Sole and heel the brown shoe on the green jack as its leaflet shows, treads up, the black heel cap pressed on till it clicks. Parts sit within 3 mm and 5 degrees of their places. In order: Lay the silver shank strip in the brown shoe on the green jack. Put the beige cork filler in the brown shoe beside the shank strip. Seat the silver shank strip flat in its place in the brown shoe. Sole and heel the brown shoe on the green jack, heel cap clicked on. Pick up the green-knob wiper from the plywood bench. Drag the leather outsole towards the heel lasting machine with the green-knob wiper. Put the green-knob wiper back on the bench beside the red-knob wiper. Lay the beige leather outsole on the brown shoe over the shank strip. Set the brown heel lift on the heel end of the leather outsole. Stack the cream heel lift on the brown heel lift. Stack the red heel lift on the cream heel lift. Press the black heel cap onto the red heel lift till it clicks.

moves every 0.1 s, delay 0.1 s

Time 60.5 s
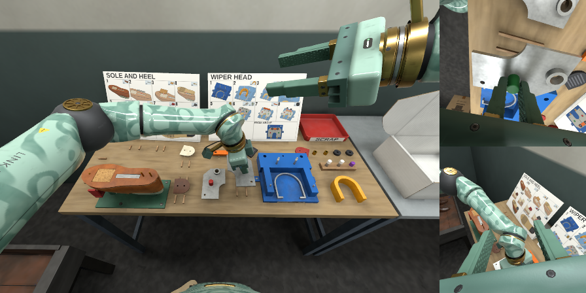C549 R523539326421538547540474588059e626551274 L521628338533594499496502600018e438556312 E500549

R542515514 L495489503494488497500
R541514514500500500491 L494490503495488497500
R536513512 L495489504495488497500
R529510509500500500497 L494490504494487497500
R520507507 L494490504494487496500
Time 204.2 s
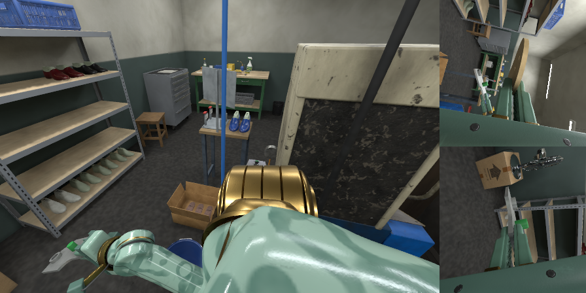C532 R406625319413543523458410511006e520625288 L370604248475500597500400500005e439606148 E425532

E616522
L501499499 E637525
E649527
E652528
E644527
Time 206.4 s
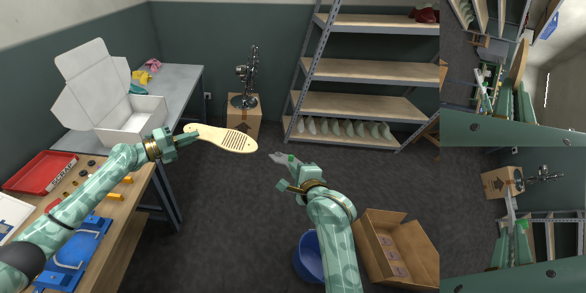C546 R559621346500543590500410543006e559621228 L480600363587500548500400500005e401602267 E500546

B474484573
B473484573
B474484569
B476485565
B479488557
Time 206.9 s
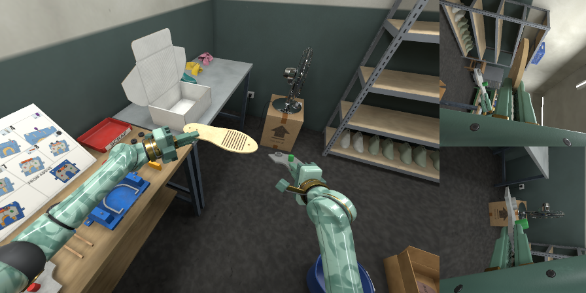C546 R559620346500543590500410543006e558621228 L480600363587500548500400500005e402602271 E500546

B482490548
B487493535
B492496521
B497498509
B499500507
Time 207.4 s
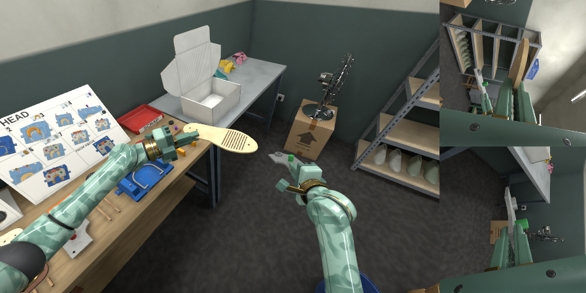C545 R559620346500543590500410543006e558621228 L480599363587500549500400500005e402602271 E500546

B499501514
B499502523
B499503532
B499503540
B498503549
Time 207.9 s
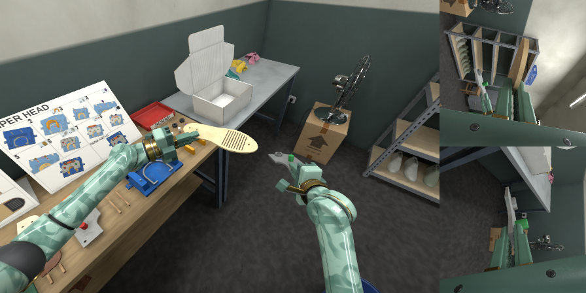C546 R559621346500543590500410543006e557621229 L480599363587500548500400500005e401602269 E500546

B497504557
B497505563
B497505567
B496505573
B496506576
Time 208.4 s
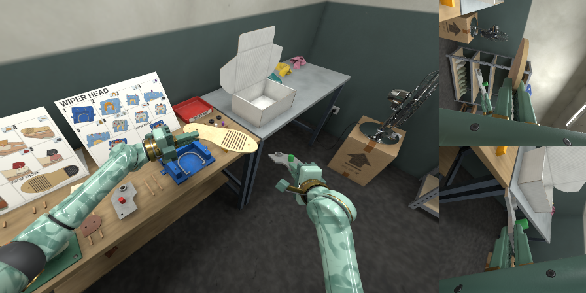C546 R559621346500543590500410543006e558621228 L480600363587500549500400500005e402602270 E500546

B496506577
B496506579
B497506579
B496505578
B496505576
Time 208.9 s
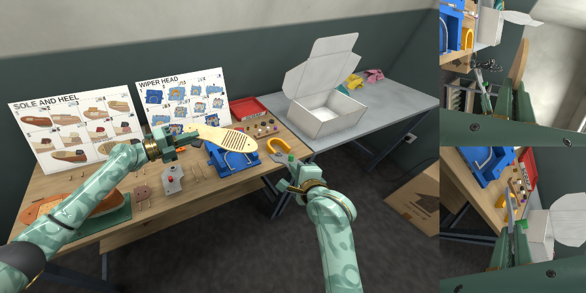C546 R559621346500543590500410543006e558621228 L480600363587500548500400500005e402602270 E500546

B497505573
B497505569
B497505565
B497505558
B497504551
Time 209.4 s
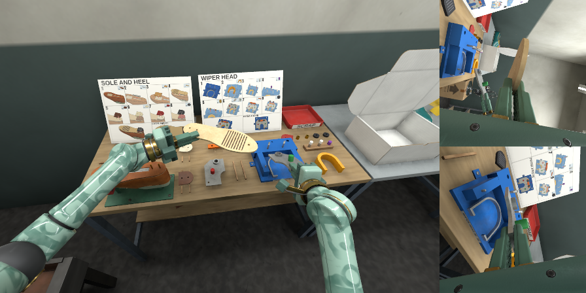C546 R559621346500543590500410543006e558621228 L480600363587500548500400500005e402602270 E500546

B498503544
B499503535
B499502527
B499501518
B499501509
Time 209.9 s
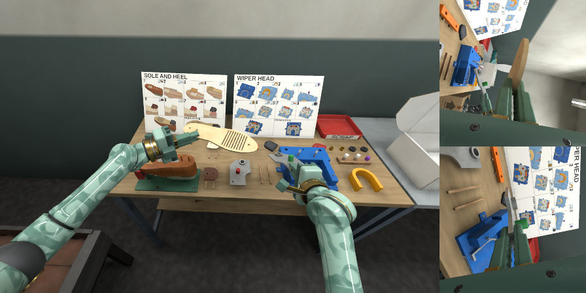C546 R559621346500543590500410543006e558621228 L480600363587500548500400500005e402602270 E500546

hold
hold
R500500500500500500500
B500504496
R500498499 B500514488
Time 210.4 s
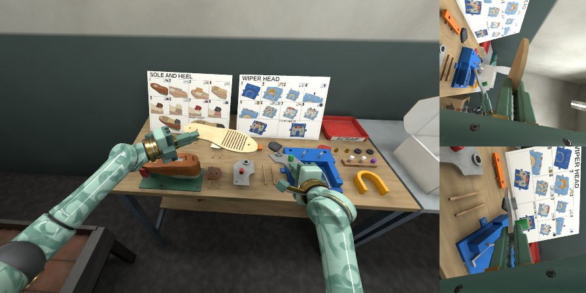C546 R559621346500544590500410544006e558621228 L480600363587500548500400500005e402602270 E500546

B500525478
B500534470
B501541464
B501545460
B501545460
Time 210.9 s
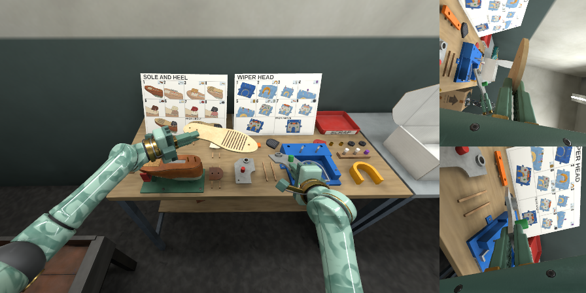C546 R559621346500544590500410544006e558621228 L480599363587500548500400500005e401602271 E500546

B501541464
B500534470
B500524479
B500512489
hold
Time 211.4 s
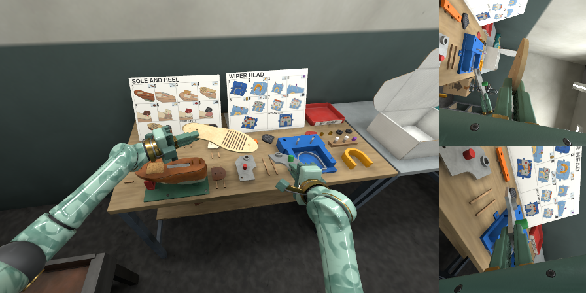C546 R559621346500544590500410544006e558621228 L480600363587500548500400500005e402602271 E500546

hold
hold
hold
R499500501
R499502503
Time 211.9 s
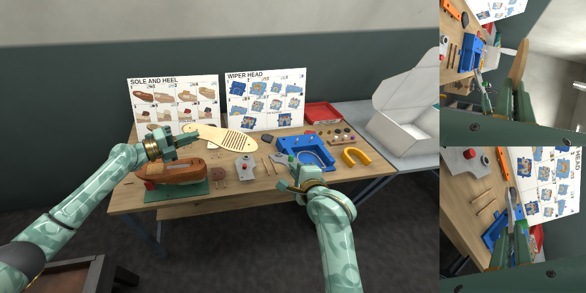C546 R559621346500544590500410544006e558621228 L480600363587500548500400500005e402602270 E500546

R497504506503499500500
R494505509505499501500
R493507512507499501500
R492509515508499501500
R492511517508499501500
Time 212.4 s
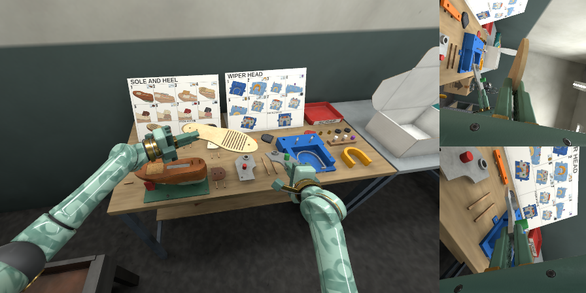C546 R557624351498539592500408539006e558621229 L480600363587500548500400500005e402602270 E500546

R491511516507499501500
R492512514507499500500
R494512511506499500500
R495512508504499501500
R496512505503500501500
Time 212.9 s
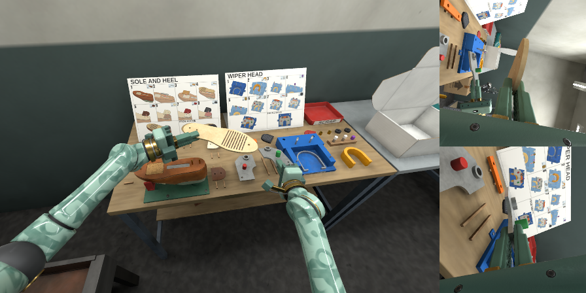C546 R553632359496528596501404528006e557621234 L480600363587500549500400500005e402602270 E500546

R498513502502500500500
R500513500
R500512499
R500511499
R500509499
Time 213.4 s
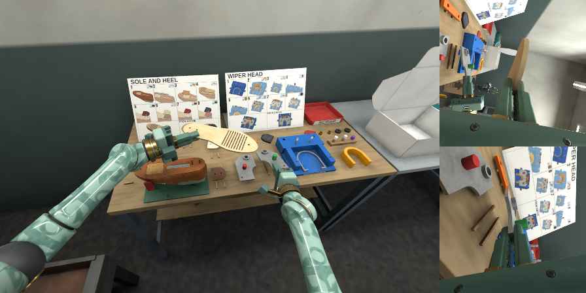C546 R551640361496526597501403526006e557621235 L480600363587500548500400500005e402602270 E500546

R500507499
R500504499
R500502499
hold
hold
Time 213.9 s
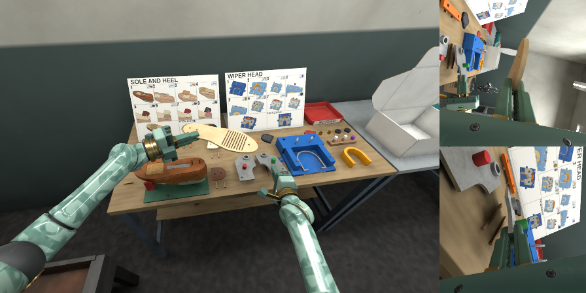C546 R551644361496526596501403526006e557621236 L480600363587500548500400500005e402602270 E500546

hold
R501500499502500501500
R501503499
R501505499501500502500
R502505499501500503500
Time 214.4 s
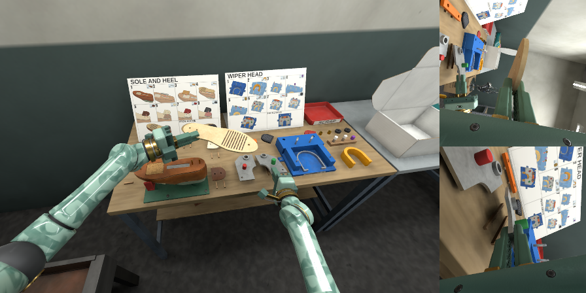C546 R552646361496525597502403525006e557621236 L480600363587500548500400500005e402602270 E500546

R502506499502500502500
R502505499502501502500
R501503499
R500502499
hold
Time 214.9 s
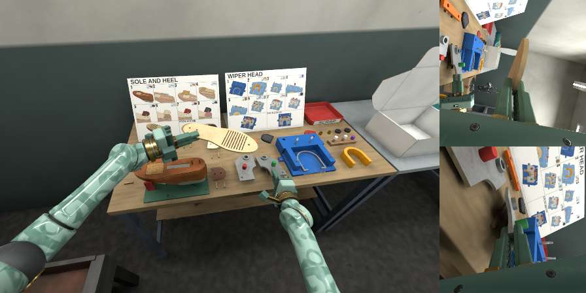C546 R553649361496525597506403525006e558621236 L480600363587500548500400500005e402602270 E500546

R500499499501500500510
R499498499501499499500
R499499499500499499500
R500500500499500499500
R500500500499500499504
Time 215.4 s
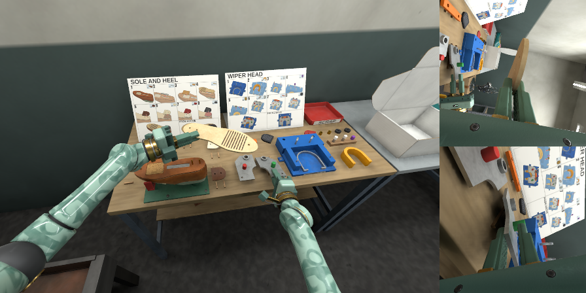C546 R552649361495525597505403525017e559621236 L480600363587500548500400500005e402602271 E500546

hold
R500500500499500499506
R500500500499500498500
R500499500499499498506
hold
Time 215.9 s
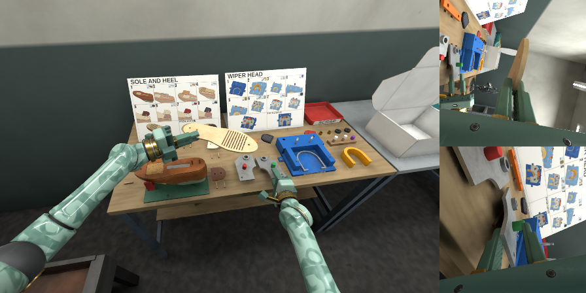C546 R552650361495527596502404527034e558621237 L480600363587500548500400500005e402602271 E500546

R500500500498500499500
R499501500495500499500
R499501500492500500500
R500501500491500500500e504500505
R500502500490500499500
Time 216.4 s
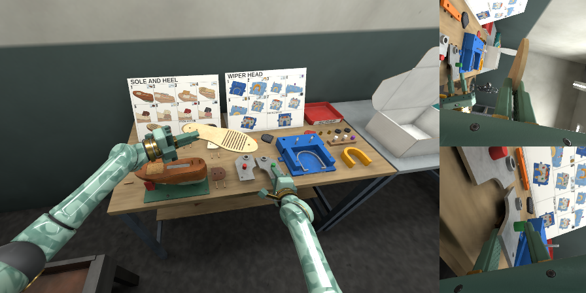C546 R552650361495536593501407536034e558621237 L480600363587500548500400500005e402602271 E500546

R501502500490500499500
R500502501490500500500
R500502501490499500500
R500502500489499500500
R500502500489500500500
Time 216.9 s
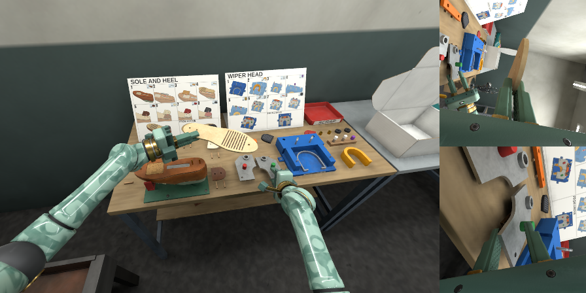C546 R552652361495553584500416554034e559621242 L480600363587500548500400500005e402602271 E500546

R500501500490500499500
R500502499491500499500
R500501498491500500500
R501500495493500500500
R501499493495500500500
